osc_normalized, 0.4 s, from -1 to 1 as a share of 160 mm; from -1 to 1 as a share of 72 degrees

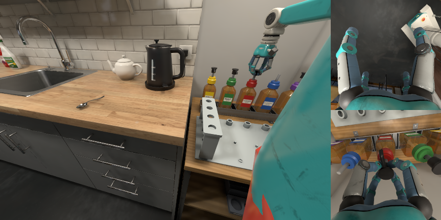R 211 -809 252, 1 -2 -100, 93 -37 1, 14, tips 0 -13 121, 13 0 121, 0 14 121, -14 0 122. L 506 317 291, 0 0 -100, 0 -100 0, 126, tips 0 73 123, 73 0 123, 0 -73 123, -73 0 123. Base. Head -47 33. Camera 136 -64 416, 57 -62 -54, -73 -68 0

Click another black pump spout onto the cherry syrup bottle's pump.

[-0.002, 0.004, -0.073, 0.000, 0.000, 0.000, 1.00, 0.000, 0.000, 0.000, 0.002, 0.000, 0.009, 0.000, 0.000, 0.000, -0.001, 0.000, -0.007, -0.002, 0.000, 0.001, 0.000, 0.000, 0.000, -1.00, 0.000, 0.000, 0.000, 0.000, 0.000, 0.000, 0.000, 0.000, 0.000, 0.000, 0.000, 0.000, 0.000, 0.000, 0.000, 0.000, 0.000]
